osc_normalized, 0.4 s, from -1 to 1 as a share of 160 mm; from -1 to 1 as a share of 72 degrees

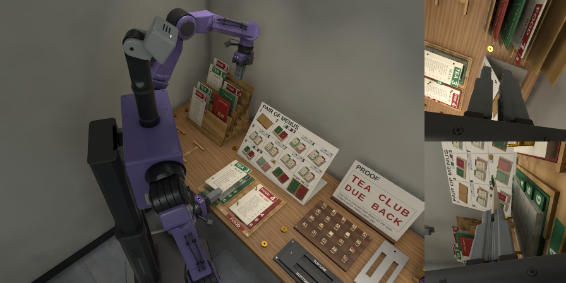R 285 -14 67, 89 46 0, 8 -15 -99, 2. L 481 381 374, -19 -10 -98, 81 54 -21, 13. Base. Camera 67 -757 1177, 17 68 -72, 97 -24 0

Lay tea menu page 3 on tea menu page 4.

[0.000, 0.002, -0.059, -0.003, -0.005, -0.002, 1.00, -0.355, 0.352, -0.284, 0.020, 0.028, -0.033, 0.73, 0.000, 0.000, 0.000]
